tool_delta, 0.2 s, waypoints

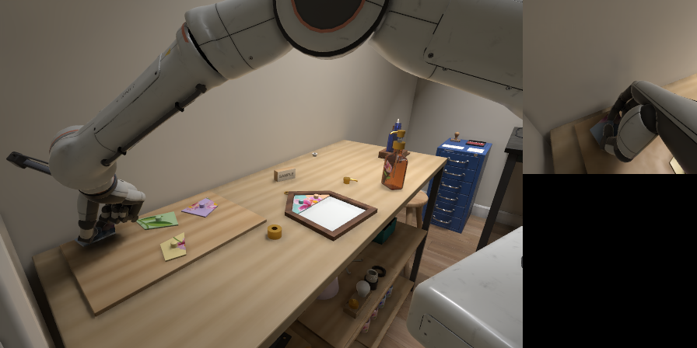R -393 359 545, -37 93 1, 3 0 100, 2, tips 25 48 155, 26 80 157, 9 62 93, -14 60 83, -31 58 76. Base. Camera 387, 0 36 93, 100 1 0

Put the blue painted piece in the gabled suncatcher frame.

R495504467500500501499t500501500i501497499m500500502r500500501l501499501 B500500500
